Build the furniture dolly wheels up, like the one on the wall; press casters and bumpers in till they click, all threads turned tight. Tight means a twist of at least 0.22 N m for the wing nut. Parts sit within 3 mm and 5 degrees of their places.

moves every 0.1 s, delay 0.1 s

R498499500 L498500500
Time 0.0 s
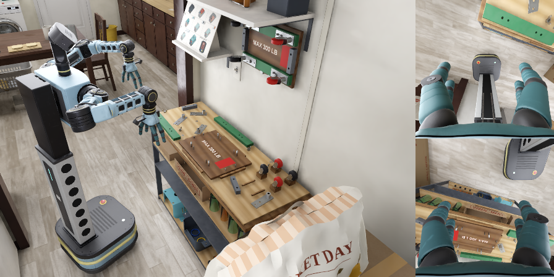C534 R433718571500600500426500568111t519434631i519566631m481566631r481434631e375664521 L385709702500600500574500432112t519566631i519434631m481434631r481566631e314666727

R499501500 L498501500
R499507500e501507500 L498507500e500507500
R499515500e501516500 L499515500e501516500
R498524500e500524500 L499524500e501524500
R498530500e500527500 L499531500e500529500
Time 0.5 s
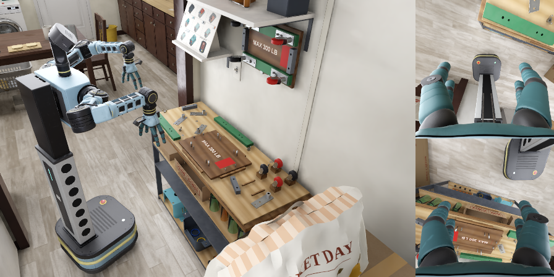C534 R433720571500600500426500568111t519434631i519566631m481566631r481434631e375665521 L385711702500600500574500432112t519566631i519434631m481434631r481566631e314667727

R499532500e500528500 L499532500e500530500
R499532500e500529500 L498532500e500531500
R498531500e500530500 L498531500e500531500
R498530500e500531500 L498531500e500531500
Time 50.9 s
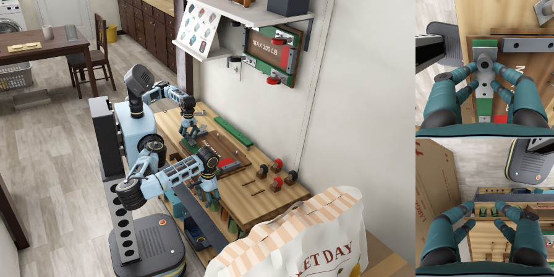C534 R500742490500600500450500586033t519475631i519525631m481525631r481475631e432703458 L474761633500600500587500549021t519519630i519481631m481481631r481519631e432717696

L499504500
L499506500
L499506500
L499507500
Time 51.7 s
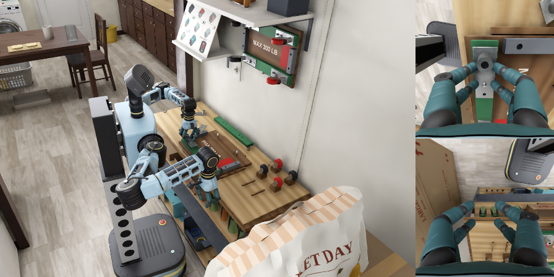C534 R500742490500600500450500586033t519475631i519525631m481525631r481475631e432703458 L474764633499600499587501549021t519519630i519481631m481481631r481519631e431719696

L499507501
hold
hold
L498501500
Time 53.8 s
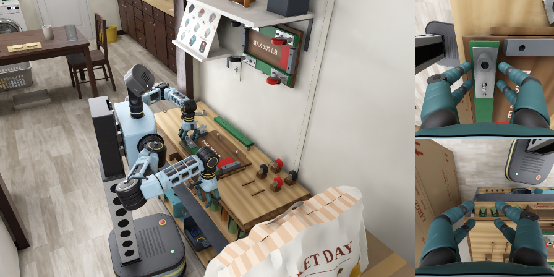C534 R500742490500600500450500586033t519475631i519525631m481525631r481475631e432703458 L474766633499600499587501549045t519531631i519469631m481470631r481531631e431720696

L498476501t500488500i500512500m500512500r500488500
L498472503t500488500i500512500r500488500
L494476515t500488500i500512500m500511500r500488500
L488484532t500497499i500506499m500505499r500495499
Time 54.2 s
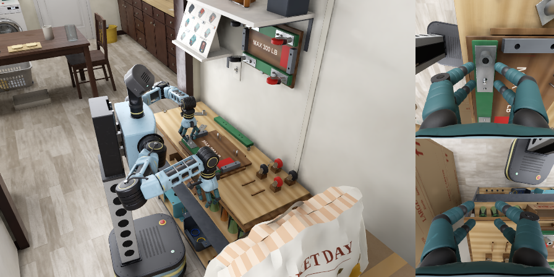C534 R500742490500600500450500586033t519475631i519525631m481525631r481475631e432703458 L474760633499600499587501549028t519521631i519477631m481478631r481523631e431717696

L481497552t500498500i500503500m500502500r500498500
L475508566t500497499i500506498m500505499r500495499
L475518563501499500500t500490497i500514495m500513495r500486495
L480522551t500499500i500502500m500502500r500498500
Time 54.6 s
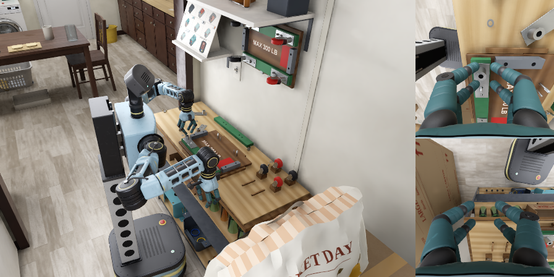C534 R500742490500600501450500586033t519475631i519525631m481525631r481475631e432703458 L470758647499600499587501549016t519516631i519484631m481484631r481517631e417716701

L487521532t500495498i500509497m500508497r500492497
L493516517501500500500t500504502i500494503m500494503r500505503
L497509507m500495502
Li500493502
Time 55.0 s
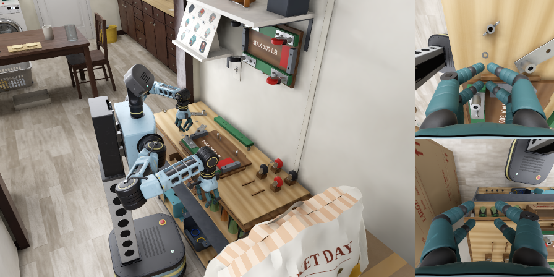C534 R500742490500600500450500586033t519475631i519525631m481525631r481475631e432703458 L465764660500600499587501550003t519511629i519492629m481491629r481509629e402716703

Lr500503501
hold
hold
L499512499
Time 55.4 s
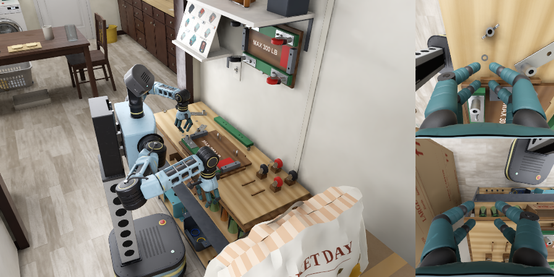C534 R500742490500600500450500586033t519475631i519525631m481525631r481475631e432703458 L464765661500600500587500550013t519515631i519485631m481485631r481515631e401716703

L499523498
L499528498
L499525499
L499518500
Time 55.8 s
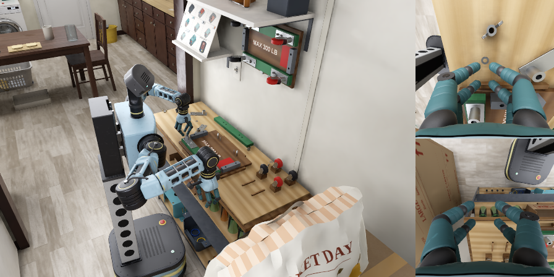C534 R500742490500600500450500586033t519475631i519525631m481525631r481475631e432703458 L464772660500600500587500550013t519515631i519485631m481485631r481515631e402717703

L499512500
L499506500
hold
hold
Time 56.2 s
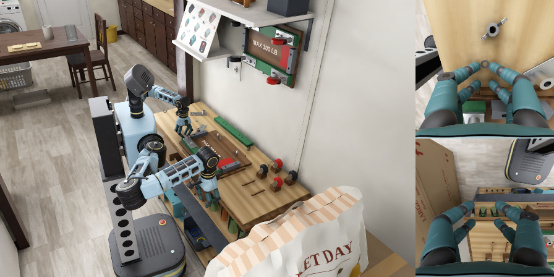C534 R500742490500600500450500586033t519475631i519525631m481525631r481475631e432703458 L464776660500600500587500550013t519515631i519485631m481485631r481515631e401719703

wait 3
L499501500t500495500i500504500m500504500r500495500
hold
L499500500t500495500i500504500m500504500r500495500
Lt500495500i500504500m500504500r500494499
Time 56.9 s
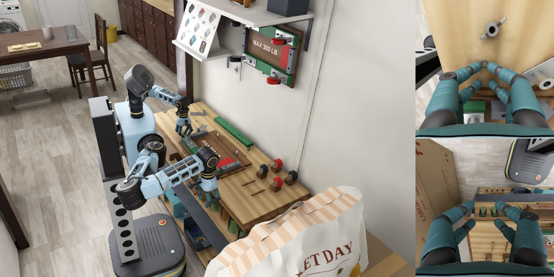C534 R500742490500600500450500586033t519475631i519525631m481525631r481475631e432703458 L465776660500600500587500550006t519511631i519488631m481488631r481514632e401719703

Lt500495500i500504500m500504500r500493499
Lt500495500i500504500m500504500r500494499
Li500504500m500504500r500495500
Lt500499500i500501500m500501500r500499500
